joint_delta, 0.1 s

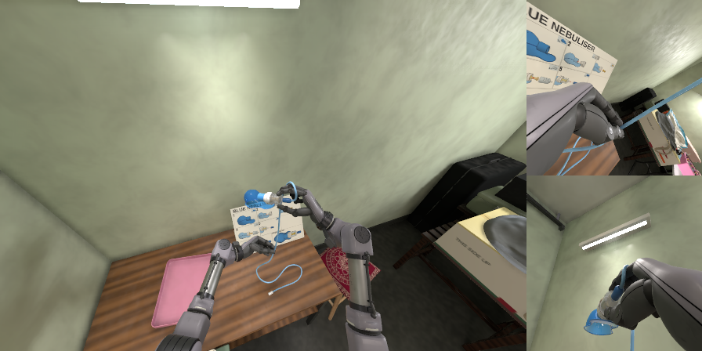R joints 34 0 85 98 -57 -35, 638 -9 595, 11 98 -16, 53 8 84, 27, tips 14 29 124, 23 71 125, 5 71 126, -12 43 56, -28 40 51. L joints 34 -3 50 72 -58 10, 633 10 288, -13 -98 -16, -96 8 27, 1, tips 15 -36 126, 21 -52 126, 5 -51 127, -11 -47 121, -28 -48 109. Torso joints 704. Base. Head 6 40. Camera 245 9 1028, 76 8 -64, 10 -99 0

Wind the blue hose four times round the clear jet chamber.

R537482449421548432485t507544477i498476492m500475490r500500500l500500500 L511494487490493518499t502479492i499509496m500509496r500500500l500499500 B500500500 E499500
